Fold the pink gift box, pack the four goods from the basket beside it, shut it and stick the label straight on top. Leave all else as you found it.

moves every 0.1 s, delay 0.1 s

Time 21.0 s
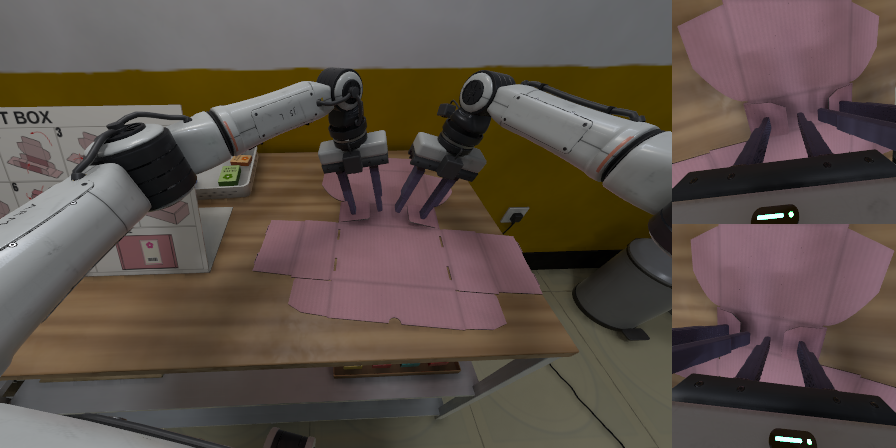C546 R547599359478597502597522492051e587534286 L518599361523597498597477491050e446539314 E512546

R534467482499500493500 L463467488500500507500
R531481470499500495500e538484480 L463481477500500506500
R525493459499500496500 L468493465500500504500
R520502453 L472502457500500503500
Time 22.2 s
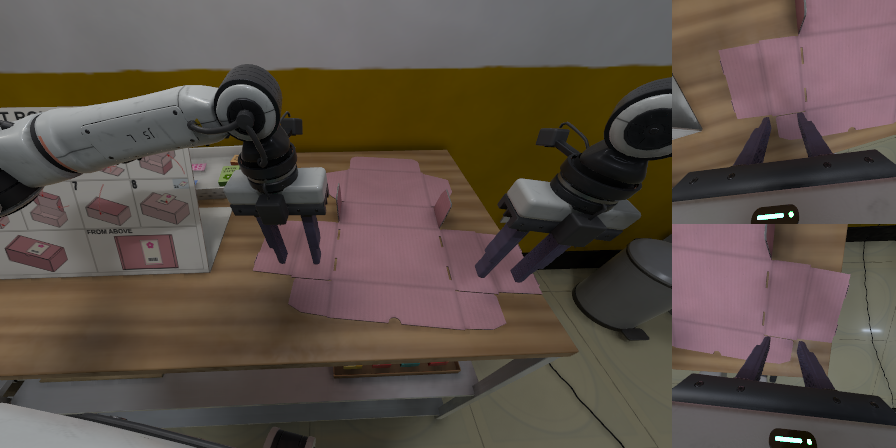C546 R571598306492600502599508491051e629532250 L486598314509600500599491491050e405542305 E512546

R499507492 L499506492
hold
hold
R501510500 L502510500
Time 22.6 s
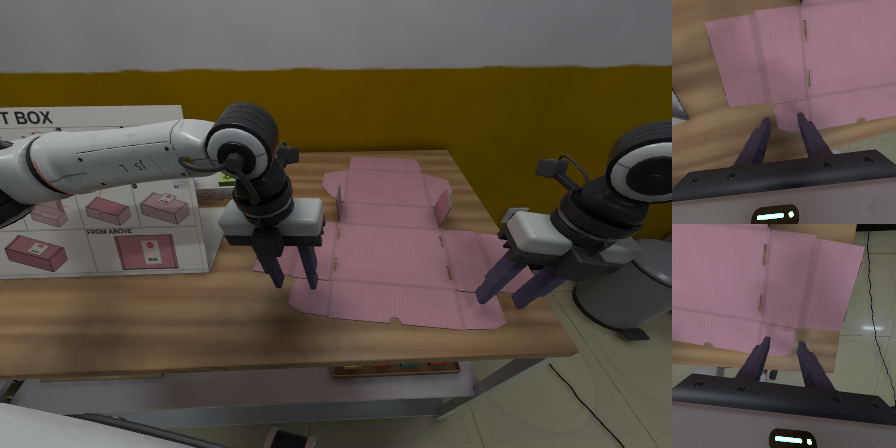C546 R571601302492600501599508491051e630533249 L485601310509600499599491491050e405543304 E512546

R501519500 L503519499
R500519500 L502519500
R499513500e499502502 L502513500
R493506501e498498504 L508507499
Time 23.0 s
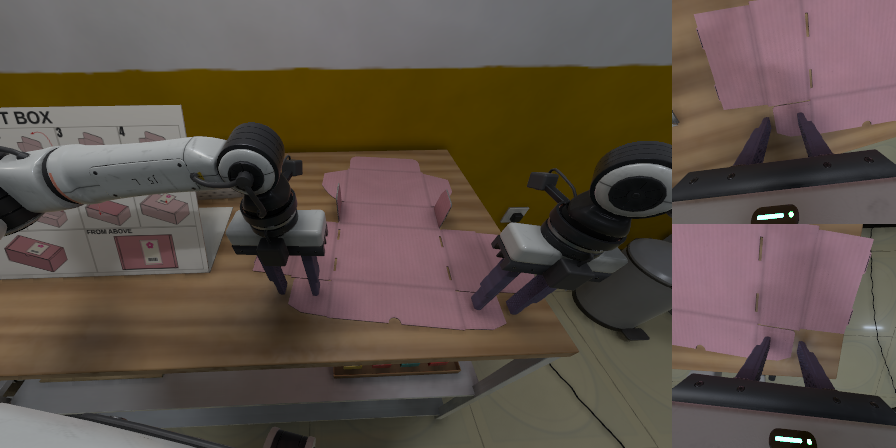C546 R571608302492600500599508491051e629536249 L486608310509600499599491492050e406546304 E512546

R487501502 L513501499
R485493502500499501500 L516493498
R488483501 L512484499
R484478501 L515478498
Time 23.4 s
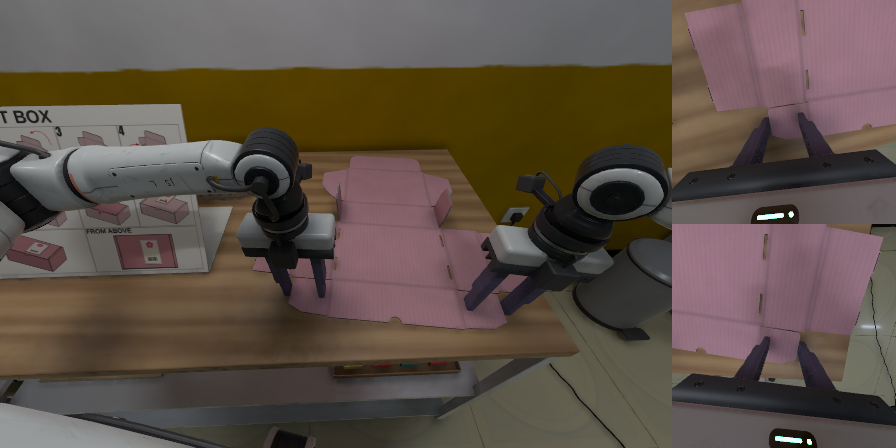C546 R568606303494600500599506491053e628533252 L489606310506600499599494492052e410545307 E512546

R481479501 L518478498
R478482501 L522481498
R479487501 L520486498
R500497499 L500496500
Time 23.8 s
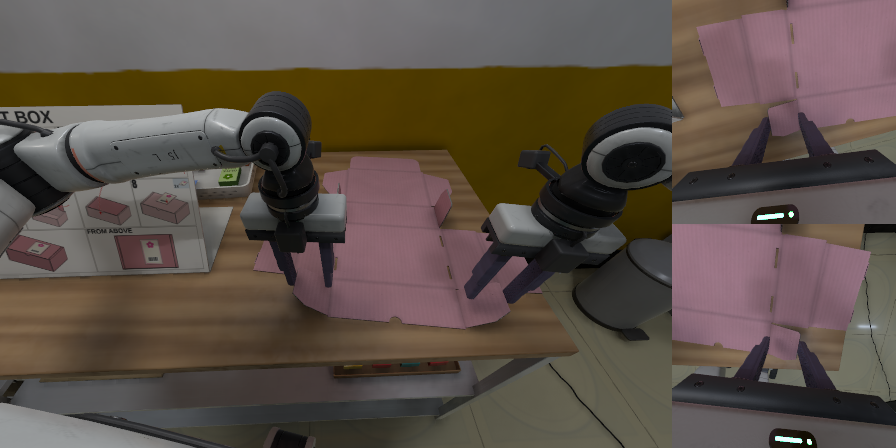C546 R564596304495600501599505491053e625529256 L493596310505600499600495492052e416540310 E512546

R522510497 L479509502
R522524498 L478524502
R508533499e505510492 L491533500
R495525501e499505503 L504524500e503507500
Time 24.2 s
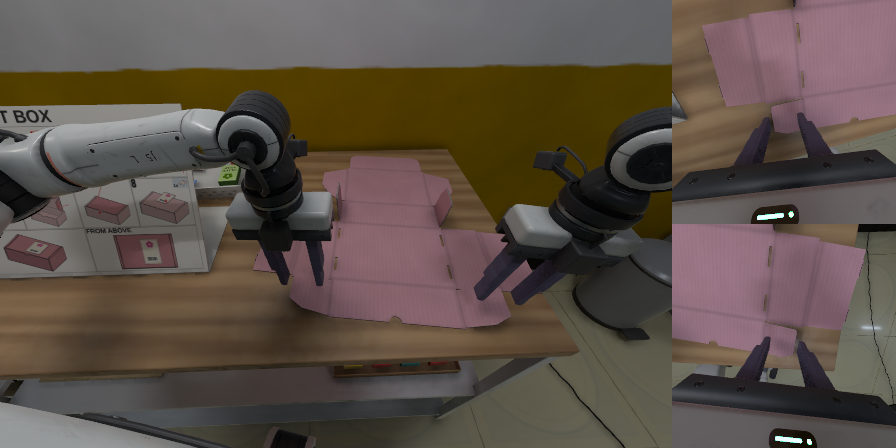C546 R570600303492600501599508491051e629533250 L488600310509600499599491492050e408544306 E512546

R488505502 L512505499e511498505
R486488501 L515488499
R483479501 L517480498
R477478502 L523477498
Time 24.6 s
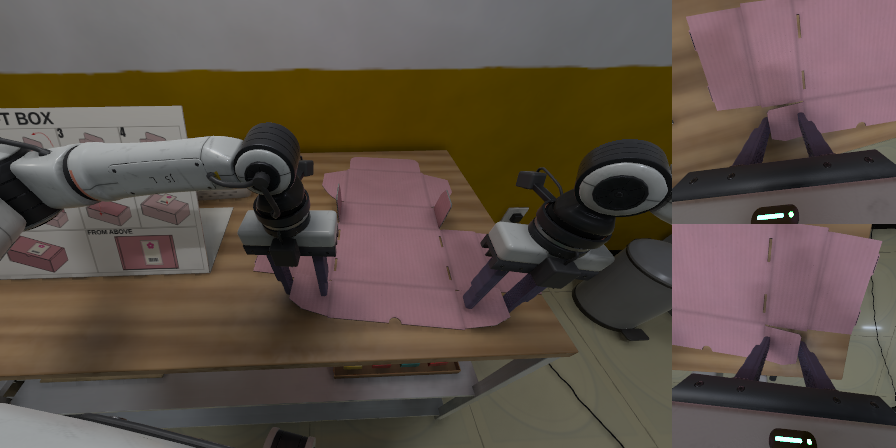C546 R566603303493600501599507491052e627532254 L491604310507600499599493492052e412544308 E512546

R473483502 L528482497
R472487503 L528487498
R471490502 L529491497
R469496503500500504500 L531497497500500496500
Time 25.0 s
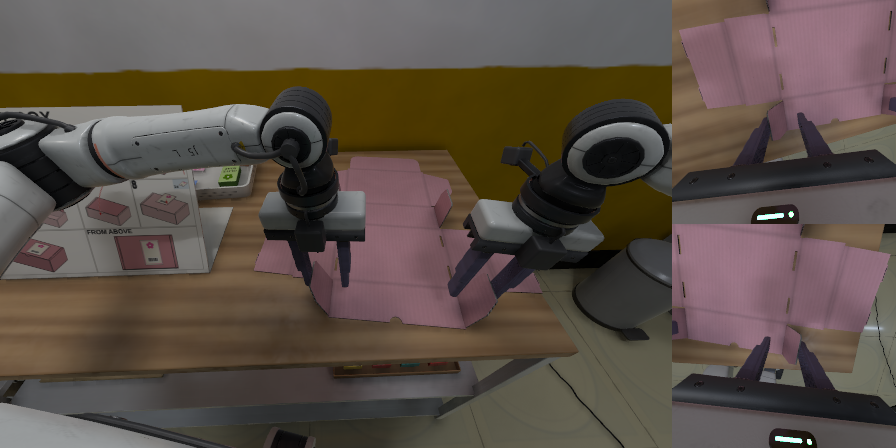C546 R555596304492600501599508491051e621529262 L502596309508600499599492491050e424541312 E512546

R469503503501500508500 L532503497499500492500
R474513502501500510500 L527513498499500490500
R480520502501500511500 L520520498499500489500
R488521501501500508500e504513496 L511521499499500491500
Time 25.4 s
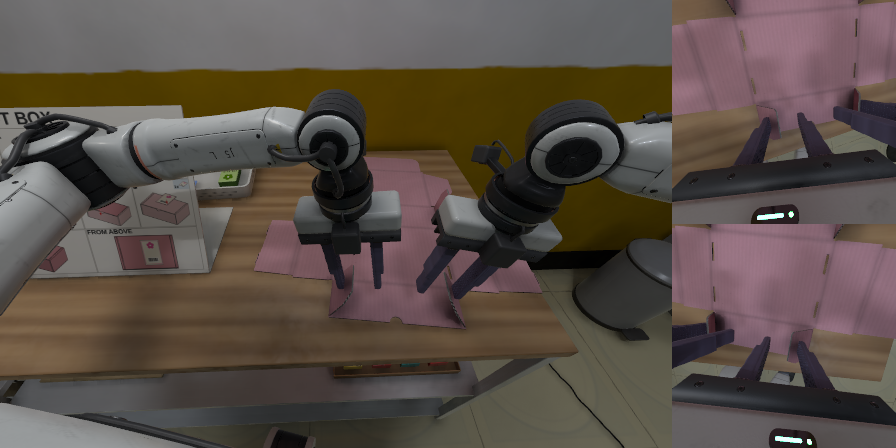C546 R543599305481598501598519491050e619535264 L515599308519598498598480492050e427546312 E512546

R495518500501500505500 L505518500500500495500
R499510500 L501511500
R502500500 L499500500
R510481500499500497500 L491481501500500503500
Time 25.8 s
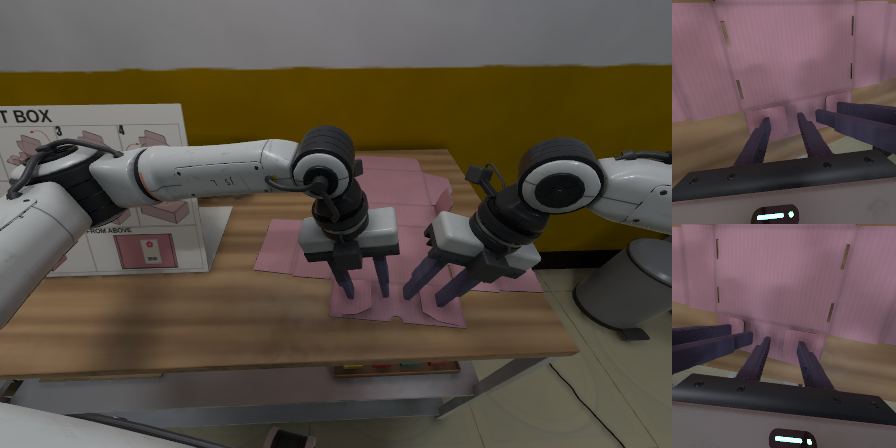C546 R540604305474597503596526492050e620536263 L517604308526597498596474492050e425549311 E512546

R520462501499500494500 L481461504500500506500
R531459505500500493500 L470458511501500507500
R540468511499500493500 L462468519500500507500
R546483518499500494500e505489491 L458483526500500506500
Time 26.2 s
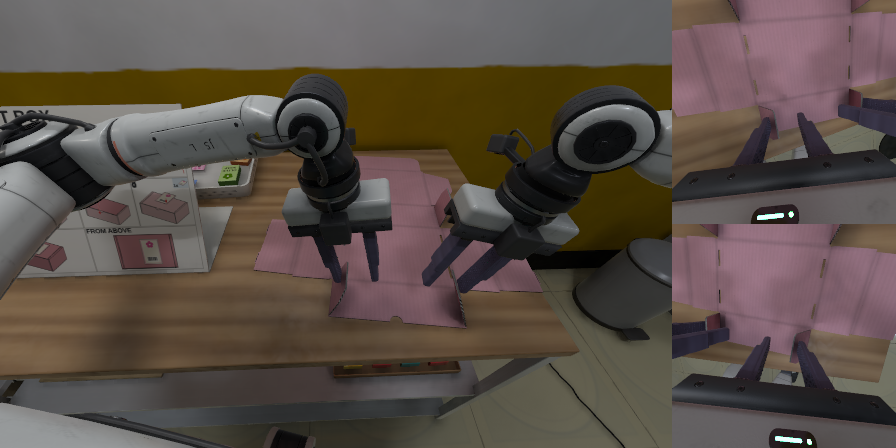C546 R551590307483598502598518492051e623529260 L507590311518598499598482491050e420539311 E512546

R548495522499500495500 L457496531500500505500
R548504524500500496500 L457504533500500504500
R548509525500500497500 L458509533500500503500
R547513525500500497500 L458513533501500503500e476501488
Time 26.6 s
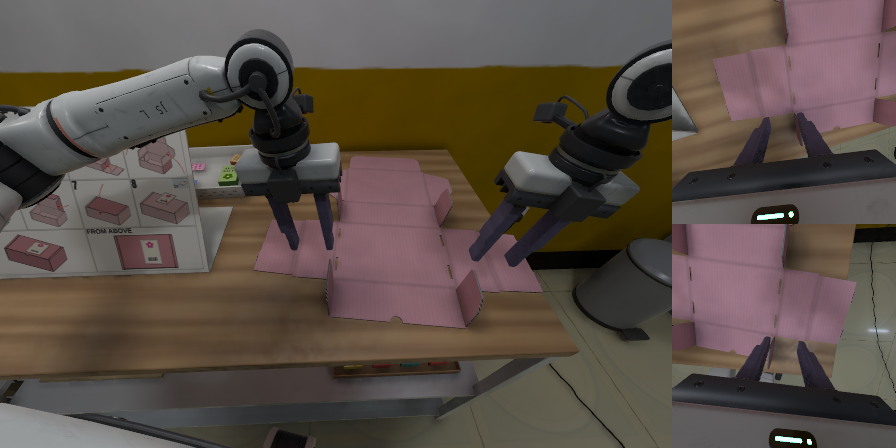C546 R572588317489599501599511492051e625529256 L488589325512599498599488491050e408540306 E512546

R546518523500500497500 L459517531
R544525519 L461524527
R539530515 L465529521500500501500
R523520509 L479519512
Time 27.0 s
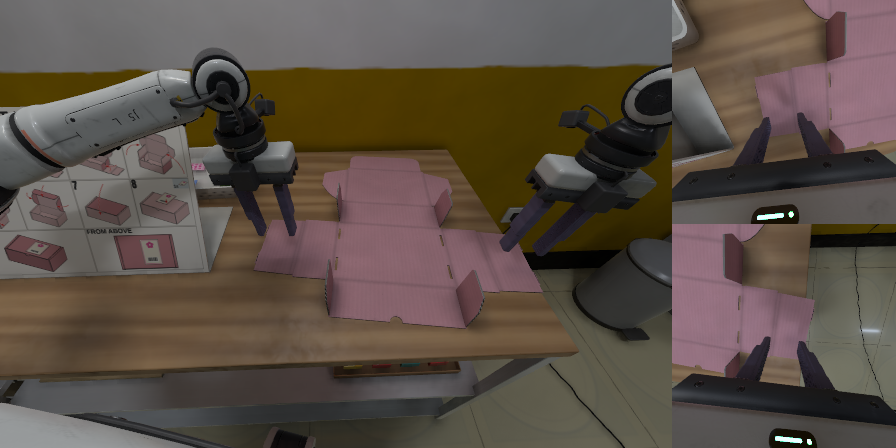C546 R590596325491600500599509492051e625532256 L472596336510600499599490491050e400541302 E512546

R507507503 L493506504
hold
hold
hold
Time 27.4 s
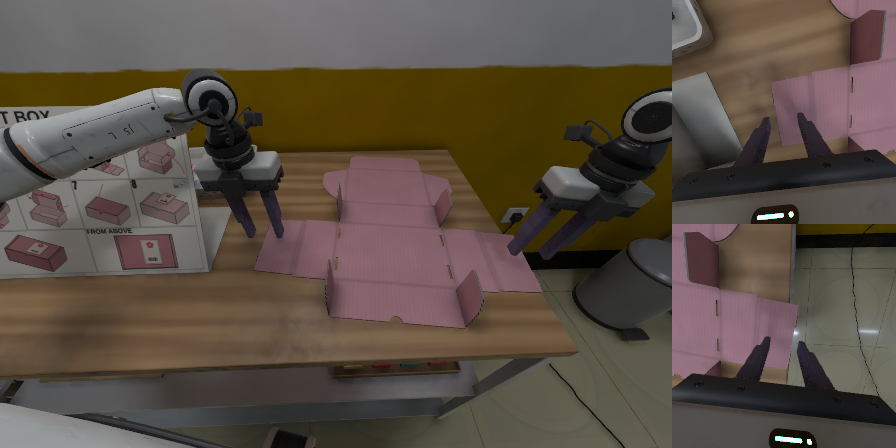C546 R596601327491600500599509491051e626535256 L466601339509600499599491491050e397543300 E512546

hold
L501500500
hold
L501500500
hold
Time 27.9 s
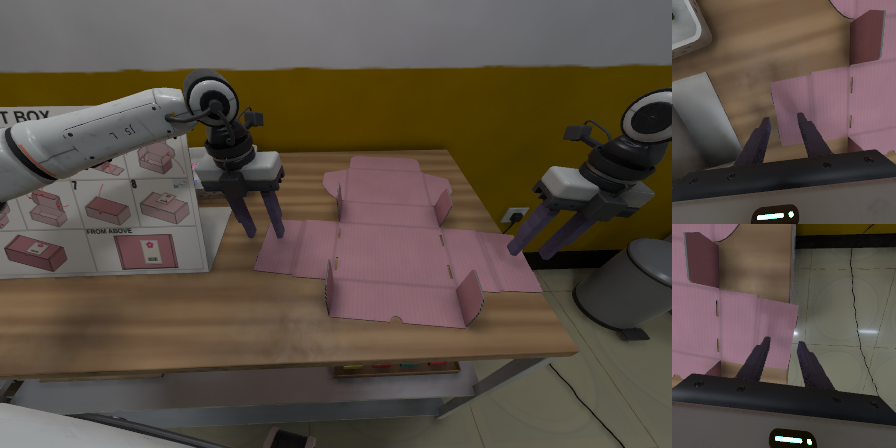C546 R596601327491600501599509491051e626535256 L466601339509600499599491491050e398543300 E512546

hold
hold
R500510501e499501502 L502510500
R500519503e498504504 L503519500500499500500
R499518502e499506502 L503519500
